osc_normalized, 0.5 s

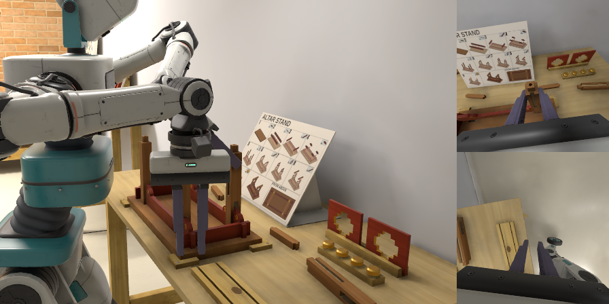R 309 -420 157, 0 0 -100, -100 0 0, 25. L 442 -41 210, 67 22 -71, 31 -95 0, 30. Base. Camera 260 -1156 494, 15 96 -22, 99 -15 1

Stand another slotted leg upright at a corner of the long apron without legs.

[0.000, 0.000, 0.000, 0.000, 0.000, 0.000, 0.61, 0.001, 0.005, -0.043, 0.000, 0.000, 0.000, 1.00, 0.000, 0.000, 0.000]
